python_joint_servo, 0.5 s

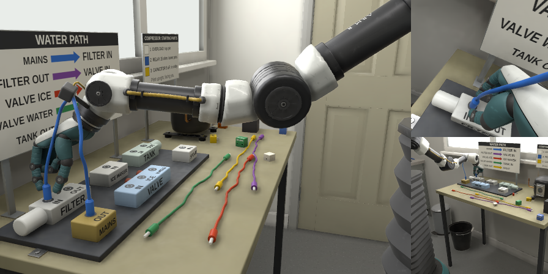R joints 45 17 50 16 -55 24, 675 -389 76, 16 29 -94, 87 -50 0, 12, tips 15 27 125, 15 66 125, 6 44 74, -10 40 66, -22 39 60. Torso joints 419. Base. Camera 507 324 353, -19 -95 -26, -98 19 0
arm.servo_j([0.794, 0.296, 0.866, 0.274, -0.959, 0.426])
arm.gripper.move(0.012)
arm.move_thumb(0.015, 0.027, 0.125)
arm.move_index(0.015, 0.066, 0.125)
arm.move_middle(0.006, 0.044, 0.074)
arm.move_ring(-0.010, 0.040, 0.066)
arm.move_little(-0.022, 0.039, 0.060)
torso.move(0.419)
base.move(0.000, 0.000, 0.000)

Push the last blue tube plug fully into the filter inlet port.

arm.servo_j([0.792, 0.297, 0.870, 0.277, -0.961, 0.426])
arm.gripper.move(0.002)
arm.move_thumb(0.015, 0.035, 0.125)
arm.move_index(0.016, 0.058, 0.126)
arm.move_little(-0.021, 0.039, 0.059)
